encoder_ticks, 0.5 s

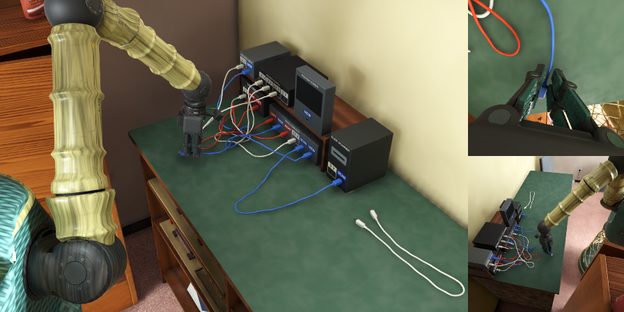R joints 144 -8 -20 111 37 -45 -134, 684 -312 867, 0 13 -99, -100 -4 0, 14. Torso joints 496. Base. Camera -583 -614 1862, 78 11 -62, 11 -99 -3
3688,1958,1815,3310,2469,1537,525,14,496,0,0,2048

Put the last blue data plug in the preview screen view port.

3713,1905,1682,3309,2562,1452,823,0,497,0,0,2048
